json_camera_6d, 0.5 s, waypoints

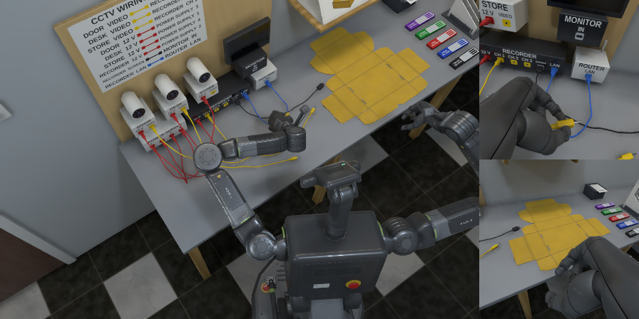R 561 -128 1379, -44 32 84, 19 -88 44, 14, tips 15 26 125, 15 67 125, 6 43 74, -10 40 66, -21 39 60. L 177 -167 1565, 37 -20 91, 86 45 -25, 1, tips 16 -35 124, 16 -57 125, 6 -45 63, -10 -43 56, -22 -42 51. Base. Camera 2246, -3 -45 -89
{"right": {"position": [0.561, -0.128, 1.379], "rotation": [-0.880, -0.350, -0.322, 0.189, -0.879, 0.438], "gripper": 0.014, "thumb": [0.015, 0.026, 0.125], "index": [0.015, 0.067, 0.125], "middle": [0.006, 0.043, 0.074], "ring": [-0.010, 0.040, 0.066], "little": [-0.021, 0.039, 0.060]}, "left": {"position": [0.177, -0.167, 1.565], "rotation": [0.356, -0.871, -0.340, 0.857, 0.449, -0.252], "gripper": 0.001, "thumb": [0.016, -0.035, 0.124], "index": [0.016, -0.057, 0.125], "middle": [0.006, -0.045, 0.063], "ring": [-0.010, -0.043, 0.056], "little": [-0.022, -0.042, 0.051]}, "base": [0.000, 0.000, 0.000]}

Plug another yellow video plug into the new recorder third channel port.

{"right": {"position": [0.561, -0.128, 1.379], "rotation": [-0.880, -0.349, -0.321, 0.189, -0.879, 0.438], "gripper": 0.014, "thumb": [0.014, 0.026, 0.124], "index": [0.015, 0.067, 0.125], "middle": [0.006, 0.043, 0.074], "ring": [-0.010, 0.040, 0.066], "little": [-0.021, 0.039, 0.060]}, "left": {"position": [0.114, -0.192, 1.577], "rotation": [0.092, -0.945, -0.314, 0.987, 0.129, -0.098], "gripper": 0.000, "thumb": [0.017, -0.044, 0.121], "index": [0.017, -0.048, 0.122], "middle": [0.006, -0.045, 0.063], "ring": [-0.010, -0.043, 0.056], "little": [-0.022, -0.042, 0.051]}, "base": [0.000, 0.000, 0.000]}
